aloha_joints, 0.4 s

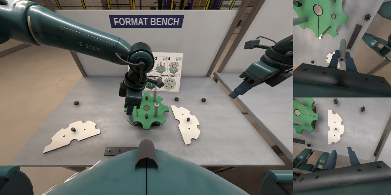R joints 109 78 -87 119 -77 100 19, 372 -331 307, 12 6 -99, 42 -91 0, 35. L joints 120 16 -111 111 -66 85 -1, 352 67 239, -2 26 -97, -100 -6 0, 21. Torso joints 414. Base. Head 0 45. Camera 111 0 545, 71 0 -71, 0 -100 0
[2.092, 0.280, -1.933, 1.942, -1.152, 1.483, -0.015, 0.19, 1.909, 1.356, -1.510, 2.085, -1.349, 1.749, 0.334, 0.32, 0.414, 0.000, 0.000, 0.000, 0.000, 0.785]

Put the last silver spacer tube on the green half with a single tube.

[2.141, 0.228, -1.881, 1.618, -1.091, 1.645, -0.305, 0.00, 1.910, 1.356, -1.509, 2.084, -1.348, 1.750, 0.333, 0.32, 0.414, 0.000, 0.000, 0.000, -0.001, 0.782]
